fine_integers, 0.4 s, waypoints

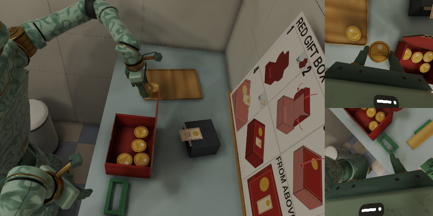R 476 -239 199, 25 44 -86, 87 -50 0, 61. L 602 207 130, 30 3 -95, 6 -100 -1, 55. Base. Camera 660 -527 919, 2 63 -77, 99 9 9
47558,-23910,19889,-24251,-14023,-6522,6060,60168,20657,13021,-30844,-902,-4804,5549,0,0,0

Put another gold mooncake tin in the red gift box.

47563,-23907,19891,-24219,-14039,-6553,6060,54586,5548,10721,-31009,-442,-4976,4572,-1,3,2
